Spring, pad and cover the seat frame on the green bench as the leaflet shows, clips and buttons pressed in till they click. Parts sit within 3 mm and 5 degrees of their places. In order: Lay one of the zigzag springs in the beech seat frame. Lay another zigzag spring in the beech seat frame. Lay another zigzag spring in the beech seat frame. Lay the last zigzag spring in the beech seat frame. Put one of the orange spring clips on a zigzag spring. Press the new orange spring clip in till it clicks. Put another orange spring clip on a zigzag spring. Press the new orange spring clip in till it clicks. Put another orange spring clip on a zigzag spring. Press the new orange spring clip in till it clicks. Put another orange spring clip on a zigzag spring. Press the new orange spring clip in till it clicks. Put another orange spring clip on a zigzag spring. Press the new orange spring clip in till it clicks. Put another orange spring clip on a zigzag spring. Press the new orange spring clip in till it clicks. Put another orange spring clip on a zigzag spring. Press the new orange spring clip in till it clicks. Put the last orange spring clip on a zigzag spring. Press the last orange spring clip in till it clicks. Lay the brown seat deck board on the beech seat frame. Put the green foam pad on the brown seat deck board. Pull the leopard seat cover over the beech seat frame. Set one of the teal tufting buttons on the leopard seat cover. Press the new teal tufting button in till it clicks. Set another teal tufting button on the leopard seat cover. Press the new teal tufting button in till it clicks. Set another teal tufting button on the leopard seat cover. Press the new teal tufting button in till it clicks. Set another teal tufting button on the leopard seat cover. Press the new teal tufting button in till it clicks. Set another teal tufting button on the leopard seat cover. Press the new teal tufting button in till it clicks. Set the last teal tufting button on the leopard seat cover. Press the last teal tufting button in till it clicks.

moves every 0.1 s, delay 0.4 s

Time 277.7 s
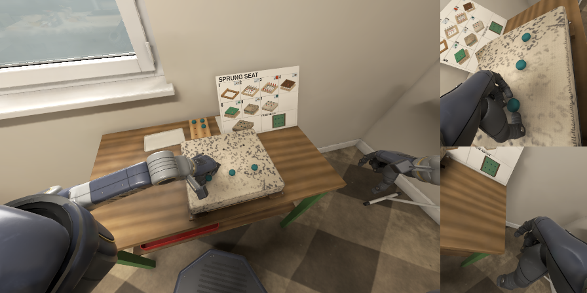C549 R619610313499600500515500599054t515500624i515594625m506544575r490541566l479539559e623581213 L492632325503600504431505428015t517474606i517433608m507456574r490460566l479461559e397598286 E511550

Lt500498498i501504497m500500497r500500497l500500498
Lt500496498i501506497
L499499499m500500497r500500497l501500497
L499497499t500496499i501507498m500500497r500500497
L499497499t500496499m500500497r500500497l501499498
L499497499t500495498i501508497m500500497r500500497l500500498
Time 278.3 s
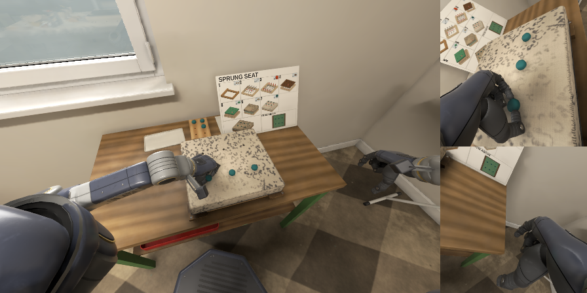C549 R619610313499600500515500599054t515500624i515594625m506544575r490541566l479539559e623581212 L492632325503600504431505428011t517472605i518436607m507456572r490460564l479461558e397598286 E511550

L499497499i501508496m500500497r500500497l500500498
hold
Lm500500497r500499497l500499498
hold
